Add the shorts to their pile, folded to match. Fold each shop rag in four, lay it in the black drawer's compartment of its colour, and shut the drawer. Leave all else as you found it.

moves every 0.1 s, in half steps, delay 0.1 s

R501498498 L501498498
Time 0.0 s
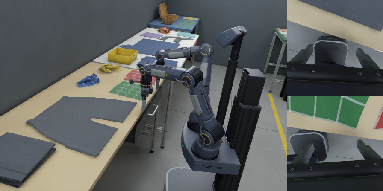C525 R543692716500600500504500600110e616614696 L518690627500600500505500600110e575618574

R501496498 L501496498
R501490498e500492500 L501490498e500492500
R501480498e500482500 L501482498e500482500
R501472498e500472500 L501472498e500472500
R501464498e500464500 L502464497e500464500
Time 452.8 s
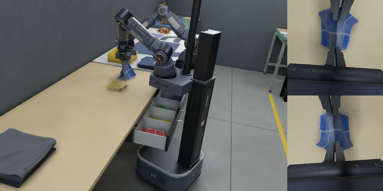C525 R482679787492596475404500528003e547572804 L476679768507597525596500472002e477571695

R492470501 L493470502
R494476501 L493476502
R496482502 L496482502
R500490500 L500490500
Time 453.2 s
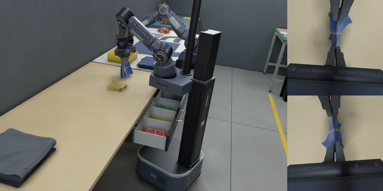C525 R480674787492596475404500528003e548571803 L474673769507597525596500472002e479569692

hold
hold
hold
hold
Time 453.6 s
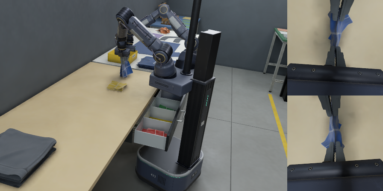C525 R480673787492596475404500528003e548570803 L474673769507597525596500472002e479569692

hold
hold
hold
hold
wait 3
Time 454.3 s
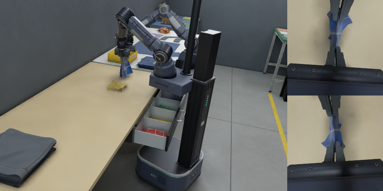C525 R480673787492596475404500528003e548570803 L474673769507597525596500472002e479569692

hold
hold
hold
hold
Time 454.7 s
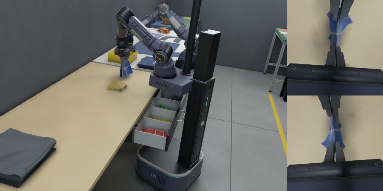C525 R480673787492596475404500528003e548570803 L474673769507597525596500472002e479569692

R502490501504500498500 L502494501504500498500
R503480502510500497500 L502488504508500496500
R503470502515500497500 L503482505514500496500
R505466504517500495500 L505478507517500495500
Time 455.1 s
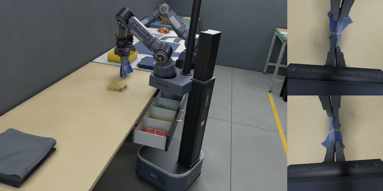C525 R480671788494598479404500528003e548569801 L474671769509595528596499472002e479569690

R503464505518500494500 L503476505519500495500
R504468508519500495500 L502478507519500495500
R502472507519500495500 L504486508521500496500
R505480507521500493500 L507494511519500495500
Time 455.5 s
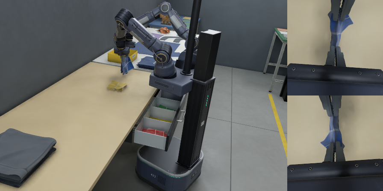C525 R480664789497600492404500528003e549565795 L474667771512590541596500472002e478570683

R505486507521500493500 L507498511521500493500
R503488505519500495500 L504500511521500493500
R503488505519500495500 L505500509519500495500
R503488505519500495500 L507500511519500495500
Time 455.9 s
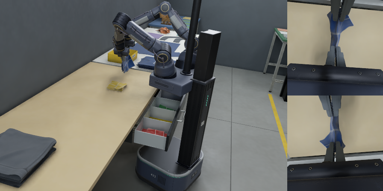C525 R481661790502600506404500528003e548563788 L475667773516583553596500472002e475575677

R505488507521500493500 L506500512519500495500
R505488507521500493500e491500460 L506500512521500493500
R505486507519500495500 L505500509519500495500
R503486505519500495500 L505498509521500496500
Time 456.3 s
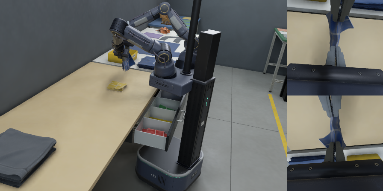C525 R481659791506598520404500528003e546563781 L476667775520574564596499471002e472582671

R505488507521500493500 L506500512519500495500
R505492507521500493500 L506502515521500493500
R505494507519500495500 L508504516521500493500
R505496507519500495500 L508504516519500495500
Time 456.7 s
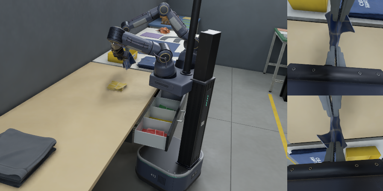C525 R481657793511593535404501528003e544564772 L477668778523562575596500471002e468597664

R505496507519500495500 L508504516519500495500
R504496508521500496500 L509504517519500495500
R505496507519500495500 L508506516519500495500
R505494507519500495500 L508504516519500495500
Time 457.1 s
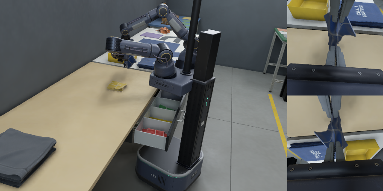C525 R482656794513588546404500528003e542565768 L478669781525552582596500471002e466607661

R505496507519500495500 L508504516519498495500
R505494507521500493500 L508504516521498493500
R505496507521500493500 L508504516521500493500
R503494505519500495500 L508504516519500495500
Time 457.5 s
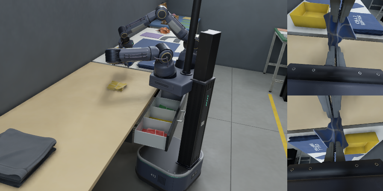C525 R482656795518578559404501528003e540569761 L479670784527537589596500471002e466628657

R503496505519500495500 L508502516519500495500
R505494507519500495500 L506502515519500495500
R506496505519500495500 L507504513519500495500
R505494504517500495500 L506504512517500495500
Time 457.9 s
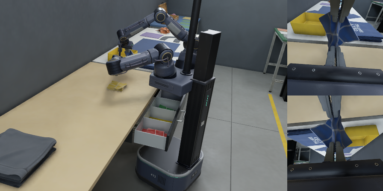C525 R482655796520570568404500528003e538572757 L479671787528525593596500471002e469641656

R505494504512500497500 L505502509512500497500
R503496502510500497500 L504500508510500497500
R503498502 L503500505
hold
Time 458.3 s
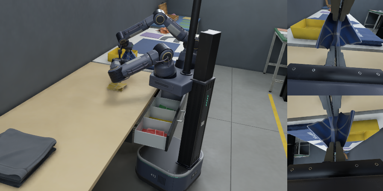C525 R483654797522563574404500528003e537575753 L480672789528516595596500471002e473654656

hold
hold
hold
hold
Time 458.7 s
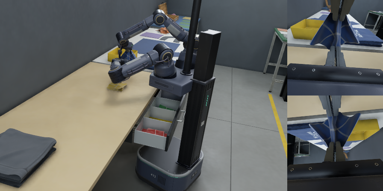C525 R483654797522563574404500528003e536575753 L480672789528516595596500471002e473655656

L504498501
hold
hold
hold
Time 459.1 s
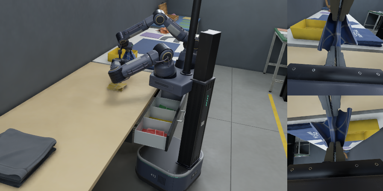C525 R483654797522563574404500528003e536575753 L480672789528516595596500471002e473654657

hold
hold
hold
hold
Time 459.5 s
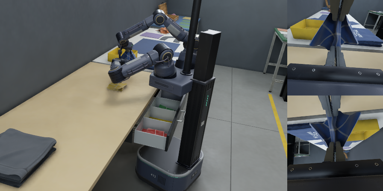C525 R483654797522563574404500528003e536575753 L480672789528516595596500471002e473654657

hold
hold
hold
hold
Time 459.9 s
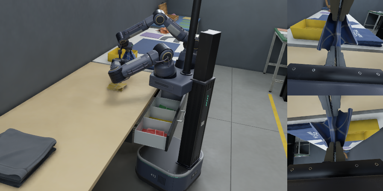C525 R483654797522563574404500528003e536575753 L480672789528516595596500471002e473654657

hold
hold
hold
hold
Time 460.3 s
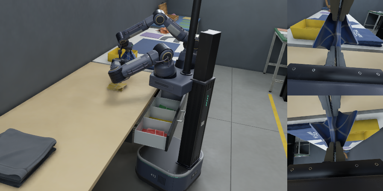C525 R483654797522563574404500528003e536575753 L480672789528516595596500471002e473654657

hold
hold
hold
hold
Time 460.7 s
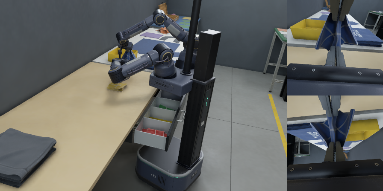C525 R483654797522563574404500528003e536575753 L480672789528516595596500471002e473654657

hold
hold
hold
hold
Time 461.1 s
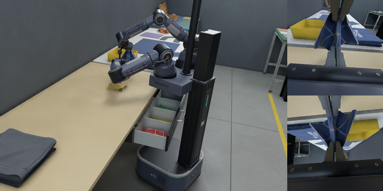C525 R483654797522563574404500528003e536575753 L480672789528516595596500471002e473654657

hold
hold
hold
hold
hold
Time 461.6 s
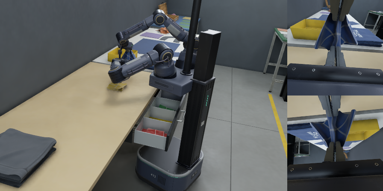C525 R483654797522563574404500528003e536575753 L480672789528516595596500471002e473654657

hold
L503498502500500500513
L505500504500500500527
L505500507
L505500507500500500540
L504498508500500500532
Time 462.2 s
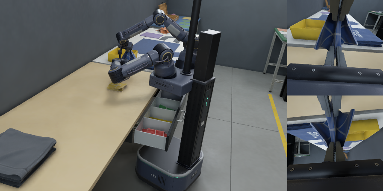C525 R483654797522563574404500528003e536575753 L480672790528516595596500471012e473655657

L505500507
hold
hold
hold
